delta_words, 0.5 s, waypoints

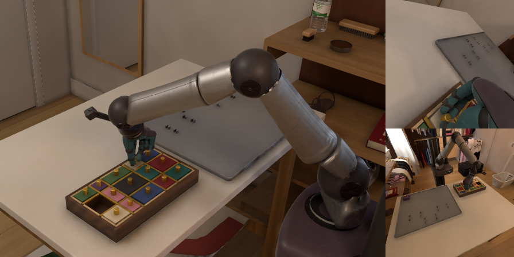R -115 814 1132, -2 100 -3, 26 3 96, 9, tips 14 34 125, 24 57 126, 6 59 125, -10 41 59, -21 41 54. Base. Camera 880, 3 53 85, 100 -6 0

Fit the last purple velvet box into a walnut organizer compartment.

R right 97 up 35 away 73 cw 7 open 19t501492499i500510500m500509500r500498505l500499505 B500500500
